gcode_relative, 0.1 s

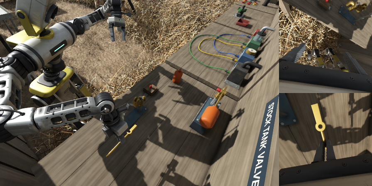R 572 -278 150, 32 -13 -94, 87 -35 34, 7. L 317 279 271, 26 -41 -87, -19 -91 37, 110. Base. Camera 676 -486 731, -15 63 -76, 95 32 8

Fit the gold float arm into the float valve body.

T1 G91 G1 X-0.3 Y5.4 Z17.0 A-1.6 B-3.8 C0.0 S0.3
T2 G91 G1 X4.5 Y-1.2 Z-9.5 A-2.5 B-1.8 C-0.9 S110.0
